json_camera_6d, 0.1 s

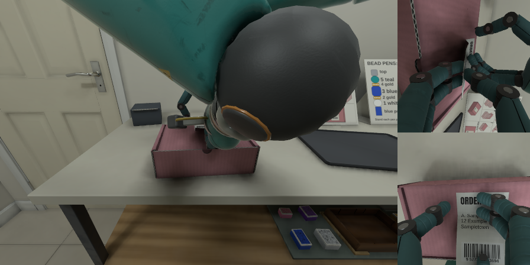R 1 -33 399, -11 83 54, 99 6 11, 36, tips 0 -27 146, 12 26 147, -12 25 146. L 32 -10 322, -6 9 99, -4 -100 9, 0, tips 0 7 145, 12 -5 146, -12 -6 146. Base. Head 0 25. Camera 1054, 0 -91 -42
{"right": {"position": [0.001, -0.033, 0.399], "rotation": [-0.060, -0.549, 0.834, 0.993, 0.055, 0.108], "gripper": 0.036, "thumb": [0.000, -0.027, 0.146], "index": [0.012, 0.026, 0.147], "middle": [-0.012, 0.025, 0.146]}, "left": {"position": [0.032, -0.010, 0.322], "rotation": [-0.997, 0.034, -0.068, -0.040, -0.995, 0.086], "gripper": 0.000, "thumb": [0.000, 0.007, 0.145], "index": [0.012, -0.005, 0.146], "middle": [-0.012, -0.006, 0.146]}, "base": [0.000, 0.000, 0.000], "head": [-0.001, 0.435]}

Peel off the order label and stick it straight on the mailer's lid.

{"right": {"position": [0.002, -0.027, 0.402], "rotation": [-0.060, -0.547, 0.835, 0.992, 0.056, 0.109], "gripper": 0.037, "thumb": [0.000, -0.027, 0.146], "index": [0.012, 0.026, 0.147], "middle": [-0.012, 0.026, 0.147]}, "left": {"position": [0.032, -0.010, 0.321], "rotation": [-0.997, 0.034, -0.068, -0.040, -0.995, 0.087], "gripper": 0.000, "thumb": [0.000, -0.008, 0.137], "index": [0.012, 0.004, 0.142], "middle": [-0.012, 0.006, 0.141]}, "base": [0.000, 0.000, 0.000], "head": [-0.002, 0.435]}
